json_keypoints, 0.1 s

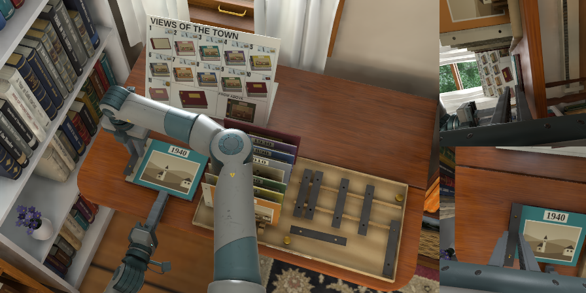R 734 -136 62, 0 0 -100, -62 -79 0, 23. L 574 -173 29, 80 -59 -6, -4 4 -100, 12. Base. Camera -27 -204 1305, 48 -12 -87, -32 -94 -4
{"right": {"points": [734.1, -136.1, 181.5, 747.8, -119.6, 61.5, 721.2, -153.3, 61.5]}, "left": {"points": [477.9, -102.2, 36.3, 573.6, -172.7, 13.3, 574.8, -174.1, 45.1]}, "base": [0.0, 0.0, 0.000]}

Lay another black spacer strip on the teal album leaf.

{"right": {"points": [734.0, -136.0, 179.0, 740.6, -128.3, 59.0, 728.0, -144.2, 59.0]}, "left": {"points": [477.8, -102.3, 36.3, 573.5, -172.8, 13.3, 574.8, -174.2, 45.1]}, "base": [0.1, 0.1, 0.000]}
